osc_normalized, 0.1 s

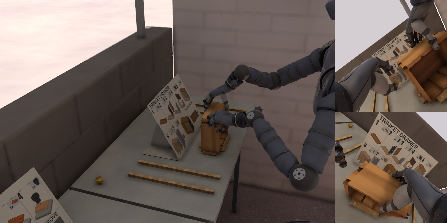R 556 -21 176, 1 8 -100, 100 3 1, 86, tips 15 -4 125, 21 98 126, 4 97 125, -12 97 122, -27 94 107. L 525 143 172, 50 -19 -85, -82 22 -53, 26, tips 15 -26 124, 24 -68 125, 6 -67 126, -10 -40 66, -21 -40 59. Base. Camera 220 1504 946, 32 -83 -45, -94 -35 -3

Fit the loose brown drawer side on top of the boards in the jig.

[0.003, -0.001, 0.005, 0.000, 0.000, 0.000, -0.87, 0.000, -0.008, -0.002, 0.000, 0.012, -0.001, 0.000, 0.013, 0.000, 0.000, 0.013, 0.000, 0.002, 0.010, -0.009, 0.000, 0.000, 0.000, 0.000, 0.000, 0.000, 0.45, 0.000, 0.000, 0.000, 0.000, 0.000, 0.000, 0.000, 0.000, 0.000, 0.000, 0.000, 0.000, 0.000, 0.000, 0.000, 0.000, 0.000, 0.000]
